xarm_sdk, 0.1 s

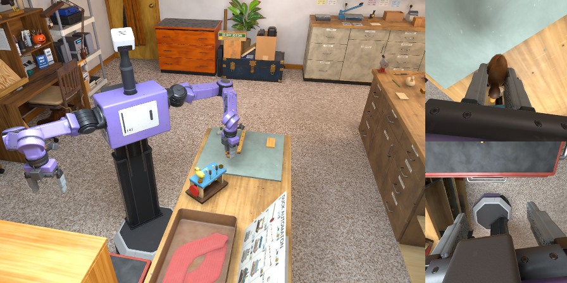R 418 -481 333, 0 0 -100, -57 -82 0, 94. L 404 365 133, 0 1 -100, 100 -1 0, 29. Base. Camera 1488 -460 1130, -69 46 -56, 56 83 -1
right.set_servo_cartesian([417.9, -481.3, 333.2, -179.9, 0.0, -34.6])
right.set_gripper_position(850)
left.set_servo_cartesian([404.2, 365.1, 133.3, 179.9, -0.4, 89.7])
left.set_gripper_position(258)
base.move(0.0, 0.0, 0.0)

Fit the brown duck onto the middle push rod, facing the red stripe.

right.set_servo_cartesian([417.9, -481.3, 333.2, -179.8, 0.0, -34.6])
left.set_servo_cartesian([402.7, 343.0, 141.7, 179.8, -0.2, 77.6])
left.set_gripper_position(168)
